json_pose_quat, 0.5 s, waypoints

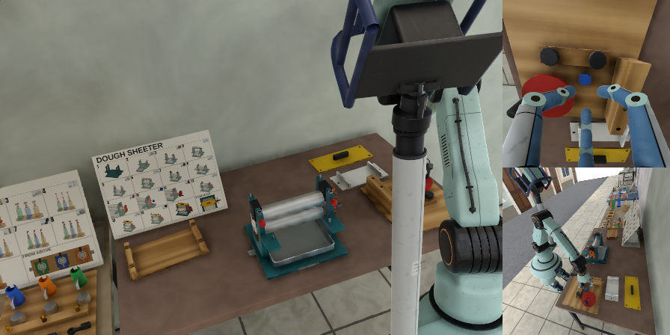R 438 -190 88, 0 0 -100, 44 90 0, 39, tips 0 -28 147, 24 14 146, -24 14 147. Base. Camera -491 597 978, 80 -21 -57, -31 -95 -10
{"arm": {"position": [0.438, -0.190, 0.088], "rotation": [0.000, 0.226, 0.974, 0.002], "gripper": 0.039, "thumb": [0.000, -0.028, 0.147], "index": [0.024, 0.014, 0.146], "middle": [-0.024, 0.014, 0.147]}, "base": [0.000, 0.000, 0.000]}

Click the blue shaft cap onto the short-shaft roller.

{"arm": {"position": [0.428, -0.193, 0.028], "rotation": [-0.001, 0.258, 0.966, 0.002], "thumb": [0.000, -0.027, 0.147], "middle": [-0.024, 0.013, 0.147]}}
